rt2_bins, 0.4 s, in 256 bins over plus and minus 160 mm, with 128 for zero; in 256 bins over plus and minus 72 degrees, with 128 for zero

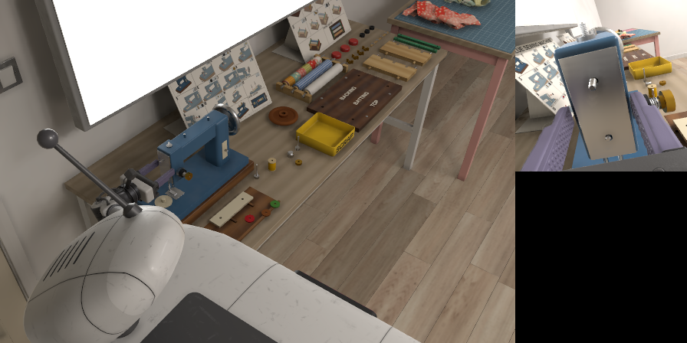R 747 -617 195, -2 -100 0, -100 2 0, 56. Base. Camera -192 208 1266, 43 -61 -66, -81 -58 0

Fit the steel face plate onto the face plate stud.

0 128 131 128 128 128 128 126 128 128 128
